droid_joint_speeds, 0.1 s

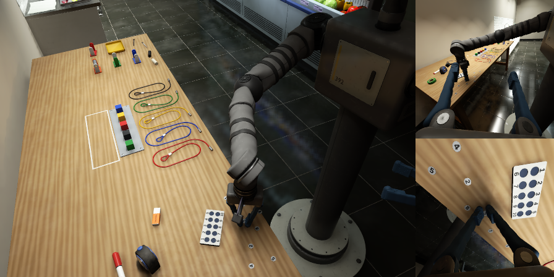R joints 76 -5 -83 54 -140 107 -28, 594 90 13, 0 0 -100, 79 -61 0, 7. L joints -12 30 50 129 -90 110 -95, 321 310 261, 38 -92 -10, -90 -35 -26, 124. Camera 887 490 829, -32 -66 -68, -87 50 -7

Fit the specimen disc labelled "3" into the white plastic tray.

[0.05, 0.01, 0.00, 0.04, 0.02, 0.05, 0.00, 0.93, 0.00, 0.00, 0.00, 0.00, 0.00, 0.00, 0.00, 0.00]
